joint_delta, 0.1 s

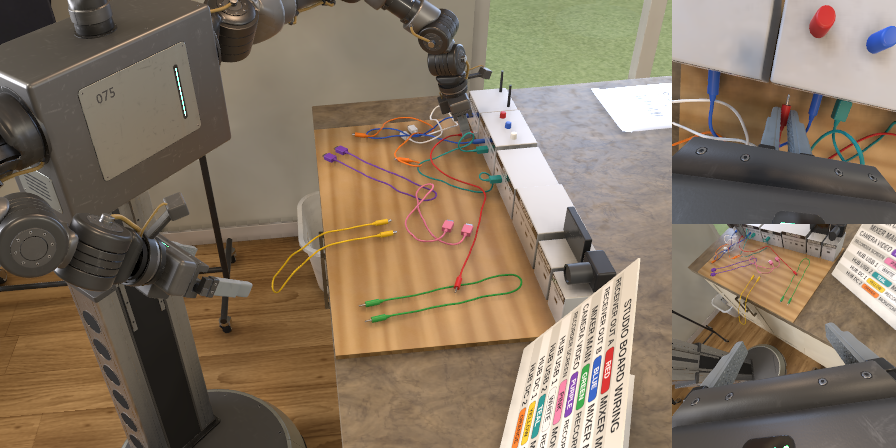R joints -50 130 43 130 -14 18 88, 432 -144 357, 4 75 -66, 100 -6 0, 110. L joints 65 93 -105 75 -38 3 -60, 288 797 65, 19 18 -96, 68 -73 0, 11. Torso joints 913. Base. Camera 1078 -603 1028, -52 59 -62, 77 63 -6

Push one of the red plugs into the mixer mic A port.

L499494501488499506497490 B500500500
